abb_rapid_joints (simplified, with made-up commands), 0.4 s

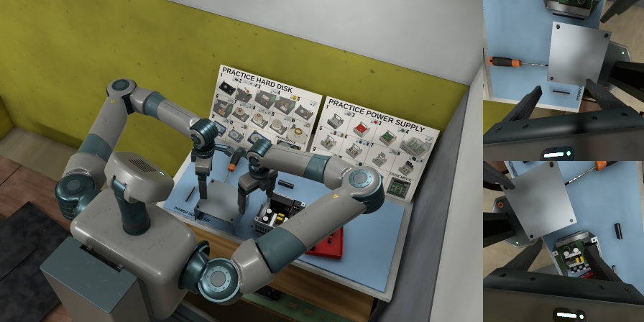R joints 112 33 -113 126 99 -71 20, 473 -125 137, 0 0 -100, 92 -38 0, 108. L joints 88 27 -83 125 91 -96 34, 456 66 136, 1 0 -100, -91 -42 0, 115. Torso joints 658. Base. Camera -365 -507 1496, 55 29 -78, 51 -86 4
T_ROB_R: MoveAbsJ [111.5,32.5,-112.5,125.6,99.2,-71.2,20.3], v10, fine, tool0;
T_ROB_R: g_MoveTo 107.7;
T_ROB_L: MoveAbsJ [87.8,26.7,-83.4,125.3,91.0,-95.6,33.5], v10, fine, tool0;
T_ROB_L: g_MoveTo 114.6;
Set_torso [658.3];
Set_base [0.0,0.0,0.0];

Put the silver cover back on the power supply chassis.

T_ROB_R: MoveAbsJ [109.6,30.6,-110.1,127.5,97.6,-72.0,-0.8], v60, fine, tool0;
T_ROB_R: g_MoveTo 117.7;
T_ROB_L: MoveAbsJ [87.3,28.9,-83.2,130.5,91.3,-95.8,19.8], v80, fine, tool0;
T_ROB_L: g_MoveTo 117.6;
